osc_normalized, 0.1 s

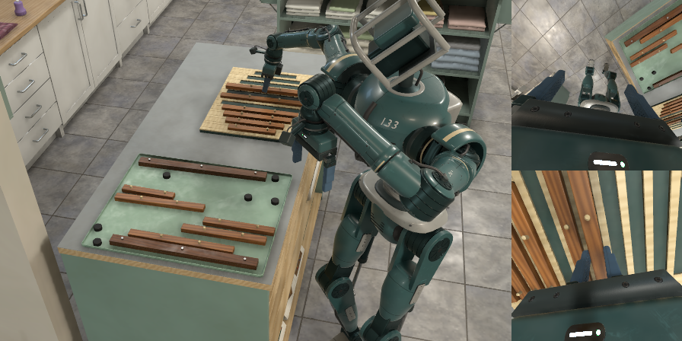R -25 -804 56, 15 -14 -98, -68 -73 0, 25. L 398 123 446, 0 0 -100, 0 -100 0, 110. Base. Camera 1015 972 1297, -38 -68 -63, -87 49 -1

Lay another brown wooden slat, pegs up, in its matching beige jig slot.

[-0.019, 0.010, -0.042, -0.040, 0.061, 0.000, 1.00, 0.000, 0.000, 0.000, 0.000, 0.000, 0.000, -1.00, 0.000, 0.000, 0.000]
